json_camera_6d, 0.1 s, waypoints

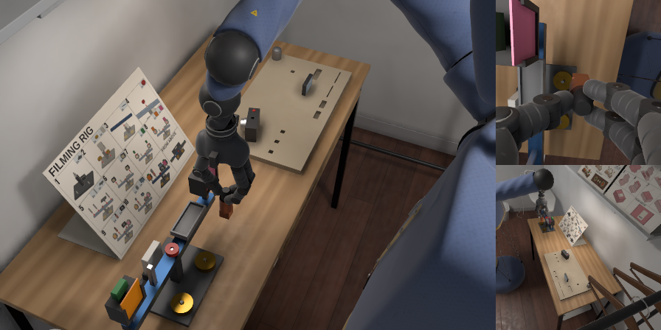R -51 54 1172, 0 68 74, 93 26 -24, 9, tips 0 -16 176, 15 14 178, -15 17 178. Base. Camera 1156, 0 -68 -73
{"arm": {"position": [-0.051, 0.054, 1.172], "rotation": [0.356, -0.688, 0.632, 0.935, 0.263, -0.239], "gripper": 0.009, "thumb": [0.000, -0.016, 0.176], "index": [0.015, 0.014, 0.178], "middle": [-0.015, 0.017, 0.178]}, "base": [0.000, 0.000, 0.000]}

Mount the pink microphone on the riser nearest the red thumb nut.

{"arm": {"position": [-0.086, 0.077, 1.138], "rotation": [0.297, -0.696, 0.654, 0.955, 0.222, -0.198], "gripper": 0.000, "thumb": [0.000, -0.003, 0.171], "index": [0.015, 0.004, 0.174], "middle": [-0.015, 0.007, 0.174]}, "base": [0.000, 0.000, 0.000]}
